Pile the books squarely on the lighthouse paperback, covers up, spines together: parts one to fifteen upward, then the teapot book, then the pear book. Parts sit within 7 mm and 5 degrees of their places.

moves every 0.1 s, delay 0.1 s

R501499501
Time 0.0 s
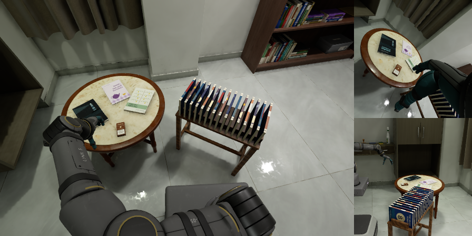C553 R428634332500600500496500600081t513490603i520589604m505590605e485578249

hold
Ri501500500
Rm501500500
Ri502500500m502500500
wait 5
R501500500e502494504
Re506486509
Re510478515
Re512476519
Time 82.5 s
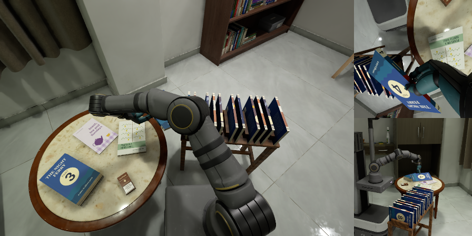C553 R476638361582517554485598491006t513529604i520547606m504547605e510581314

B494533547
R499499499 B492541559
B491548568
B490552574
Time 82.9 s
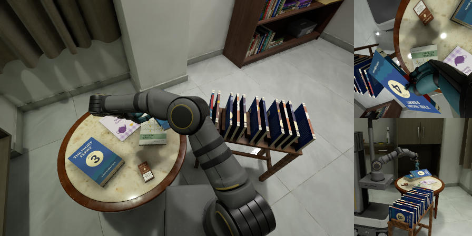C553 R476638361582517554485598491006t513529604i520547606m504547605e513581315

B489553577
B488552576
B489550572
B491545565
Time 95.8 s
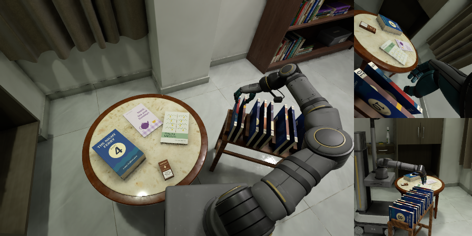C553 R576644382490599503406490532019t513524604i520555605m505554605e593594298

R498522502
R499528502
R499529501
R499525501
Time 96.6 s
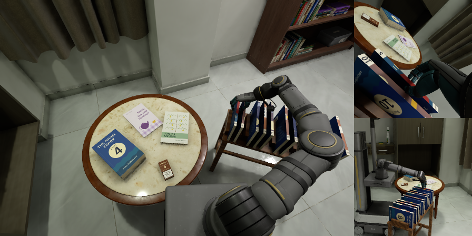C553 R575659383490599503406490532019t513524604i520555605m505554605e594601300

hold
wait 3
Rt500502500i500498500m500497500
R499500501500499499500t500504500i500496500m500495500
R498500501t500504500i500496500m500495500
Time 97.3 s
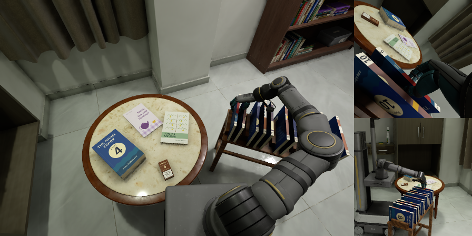C553 R575659383490599503406490532015t513525604i520553605m505552605e594601300

R498500501500500498500t500504500i500495500m500495500
Rt500504500i500495500m500495500
R499499500499500499500t500499500i500495500m500499500
R499500500499500499500t500501500i500498500m500498499
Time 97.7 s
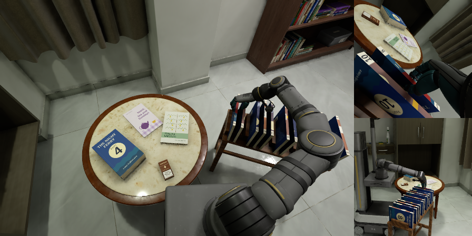C553 R575659383492600503405492531009t513527605i520548606m505548606e594600300

Rt501510497i499497499m500495498
R499499500t502519493i499494497m499492496
R499495500500500499500t502524491i498491496m499490495
R500487500499500497500t502522491
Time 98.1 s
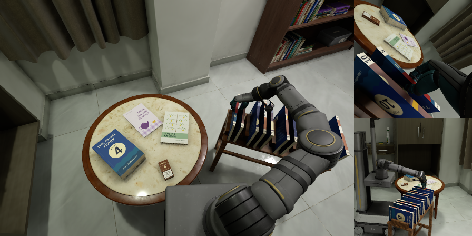C553 R575659383493600502405492531006t513529604i520547605m505547605e593600300

R501476500499500495500i498490496m499489494
R502457500498500494500
R502438500498500495500
R501424500e489470500
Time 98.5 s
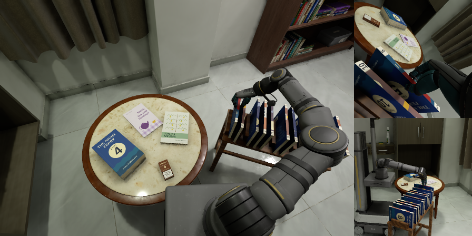C553 R575647383499600500405499531006t513529604i520547605m504547605e591592300

R498420501499499498500
R488434503499497495500
R476455507498493491500
R461487512497489486500
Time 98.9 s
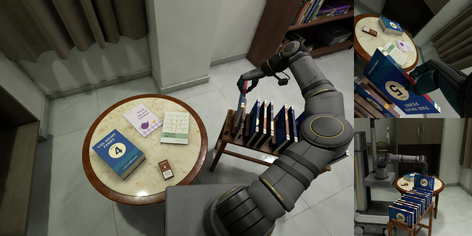C553 R572624384504600499404505528006t513529604i520547605m504547605e586583303

R451513515496486482500
R445529516496485479500
R443534514497485477500
R443532511498485477500
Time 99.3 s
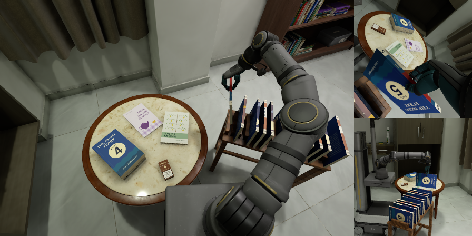C553 R556631389527596497405528512006t513529604i520547605m504547605e574582312

R443529508499486476500
R444526504500487476500e459501520
R444523501501488476500e457501517
R445520496502488476500e457501514
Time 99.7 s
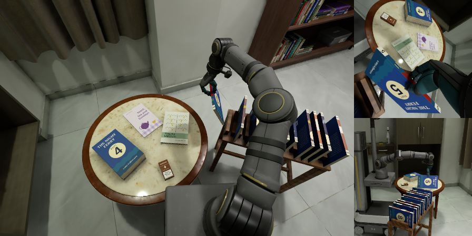C553 R538640391553585502416553497006t513529604i520547605m504547605e560582320

R445516493503489476500
R445513488503489476500
R445510485504489476500
R445507481505488476500
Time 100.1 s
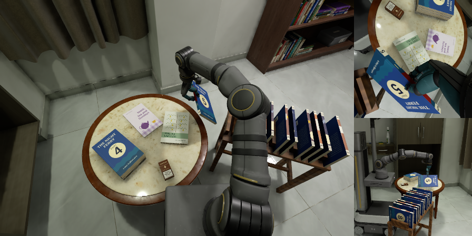C553 R522644389572569512432573489006t513529604i520547605m504547605e548582322

R446505477506488477500
R446502473507488477500m500490496
R447500470507488478500e453504494
R446498466508487479500e454505491
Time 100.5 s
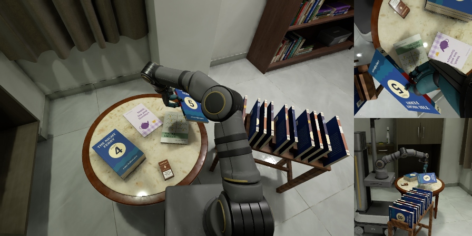C553 R504645381585545527456589487006t513529604i520547605m504547605e531581322

R447497463508486480500e455505488
R448496461509485481500e455504484
R451495461509485482500e457506483
R459495466507487485500
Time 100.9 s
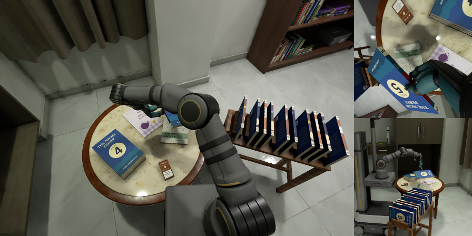C553 R484644368586518547483598492006t513529604i520547605m505547605e512584317

R469496474505491489500
R483497485503495494500
R493499493502498497500
hold
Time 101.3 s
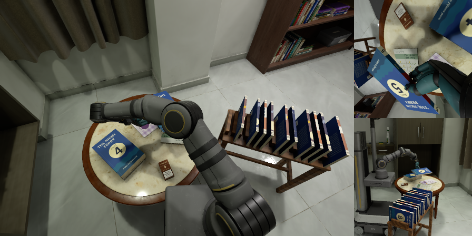C553 R476642362583508555494600496006t513529604i520547605m505547605e505585314

hold
hold
hold
hold
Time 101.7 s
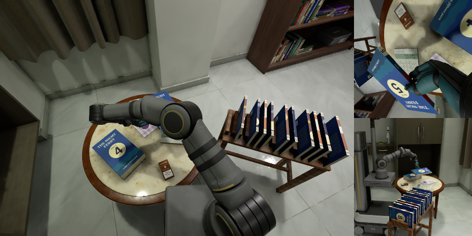C553 R476643361583507555494600496006t513529604i520547605m505547605e505585314

R501499501
R502499501
hold
hold
hold
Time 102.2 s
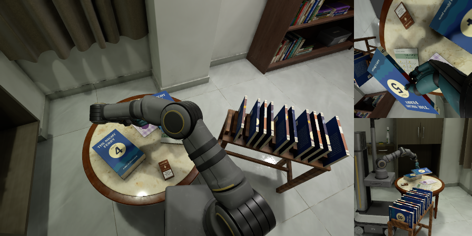C553 R476643362584507555494600496006t513529604i520547605m505547605e505585314

B500501501
B497507510
B492518526
B486530544
B482539558
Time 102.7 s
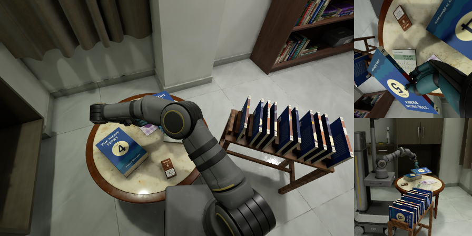C553 R476643362583507555494600496006t513529604i520547605m505547605e502585312

B479543565
Rt501522491i497489495m500491495 B479543565
B482538557
B486529544
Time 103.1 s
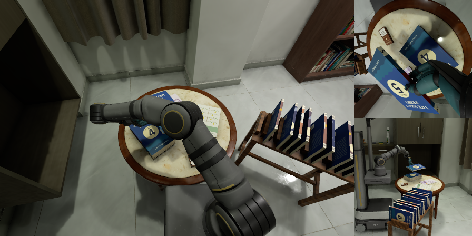C553 R476642362584507555494600496006t513529604i520547605m505546605e503585312

Ri498490496m500492496 B492518527
hold
hold
hold
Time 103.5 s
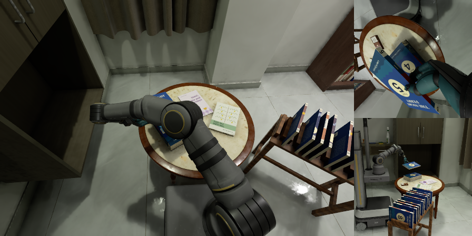C553 R476642362584507555494600496006t512528605i519547605m506546605e506585314

hold
hold
hold
hold
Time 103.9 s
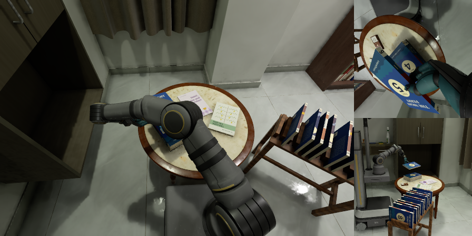C553 R476642362584507555494600496006t512528605i519547605m506546605e505585314

hold
R502508500
R502519500
R503538501
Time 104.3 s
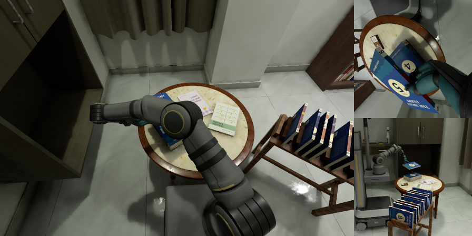C553 R476643362584507555494600496006t512528605i519547605m506546605e505585314

R504551501499500499500i499491496m499492497
R504556501
R504553500
R502544499500500500500
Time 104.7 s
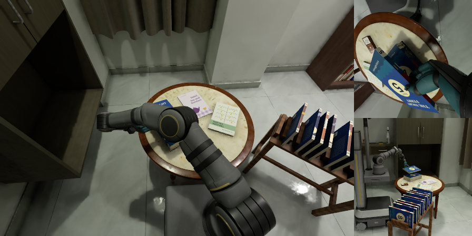C553 R477658362584507554495600495006t512528605i519547605m506547605e503593315

R500536499e494526501
R499528499501500501500
R499522499
R500513499
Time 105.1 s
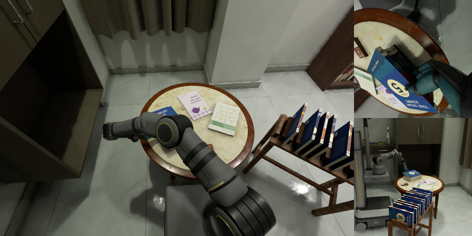C553 R477673362584507554495600496006t512529605i519547605m506547605e500604316

hold
hold
hold
R500500500t501517494i499493498m499493497
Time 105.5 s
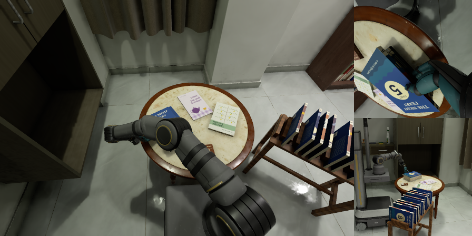C553 R477675361584507554494600496006t512529604i519548605m506548606e500605315

Rt500506498i500497499m500497499
R500501500t500499500i500500499m500501500
Rt500499500i500501500
R500501499t500499500i500502500m500502500
R498500498t500499500i500503500m500503500
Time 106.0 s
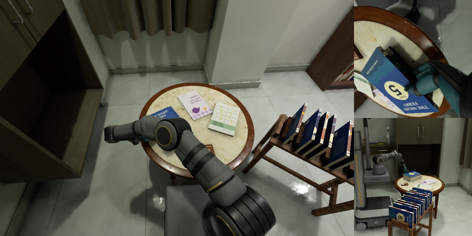C553 R477676361584507554494600496010t512527605i520549605m506549606e499605315

R493500495500499500500t500495499i500506500m500507499
R489499492500497500500t500494499i500506500m499507499
R487498489500495500500t500496500
R488495488500493500500t500499500
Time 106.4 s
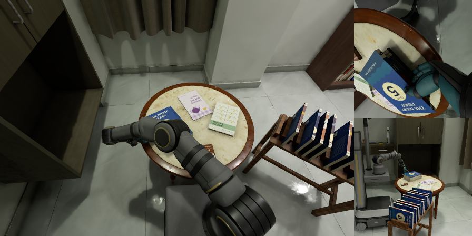C553 R474676359582507557494600496022t512521604i520555605m506556605e498605314

R493489490500491500500
R498483493500490500500t501501500i500501500
R504485499500492501500
R507491503500495501500
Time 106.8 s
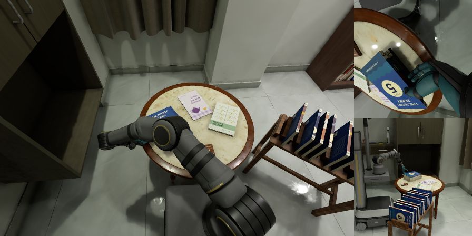C553 R471672357576507564495600496022t512522604i520556605m505557605e498601314

R507497505
R505499504
R504499503
R504499503
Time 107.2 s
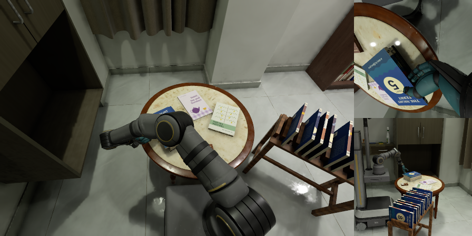C553 R473671358574507566494600495023t513522604i520557605m505557605e500597315

R504500503
R504500503i501500501
R504500502
R504499502
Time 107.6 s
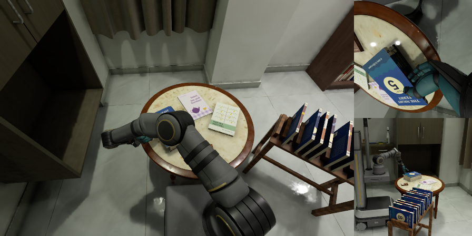C553 R475671359574507566494600495022t513522604i520556606m505557605e501596315

R504499502
R504499503
R504500503
R504500503i499500500
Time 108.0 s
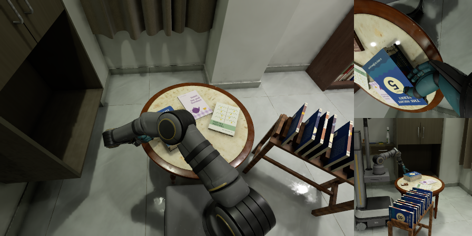C553 R476671360574507566494600495023t513522604i521557606m505557605e502596316

R504500502
R504499502
R504499502
R504499502i500500499
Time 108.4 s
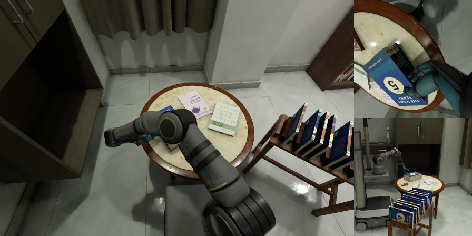C553 R477671360574507566494600495023t513522604i520557606m505557605e502596316

hold
R502500501
hold
hold
R494495495t500501500i500501500
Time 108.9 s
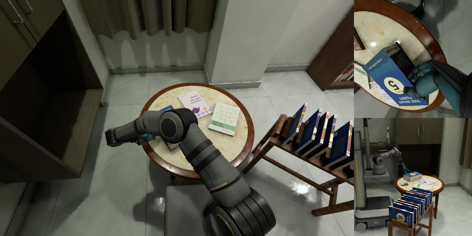C553 R478671361574507566494600495022t513522604i520556605m505557605e503595316

R489487489t500506499i500499500m500497499e497497497
R488470489t500502500i500499500m500498500e500487496
R496456493498501500500t500504499e508476497
R514454502492505501500t501510497i500495499m500495499e520471503
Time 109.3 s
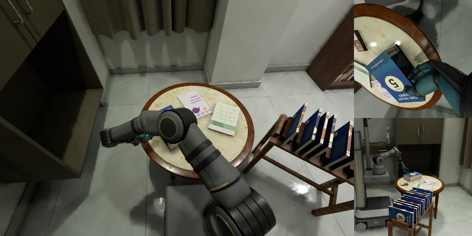C553 R474665358574507566494600495018t513525604i520556605m505555605e503594315

R533463508485511502500t500499500i500501500m500500501e531474509
R549480514480515503500t500504499i500498500m500498499e540483515
R556494515476517504500t499494502i500501501m500502501
R557503514475518507500
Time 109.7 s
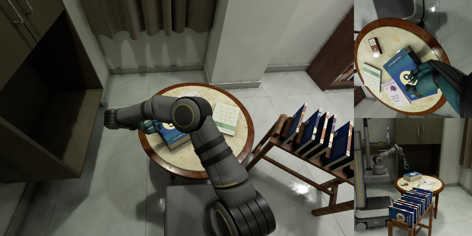C553 R485655360581520555490597479012t513529603i520554605m505553604e512585318

R556506512475518510500
R554505510477518513500m500501500
R552504508478517515500
R549502507480516517500
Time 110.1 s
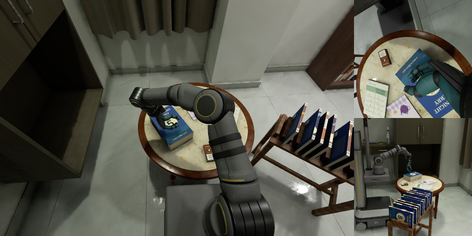C553 R504657363586542528473586456018t512524604i520555605m506555605e526584323

R547501506482516519500e550505505
R545499505485516521500
R543497505487516523500
R542495506490515524500
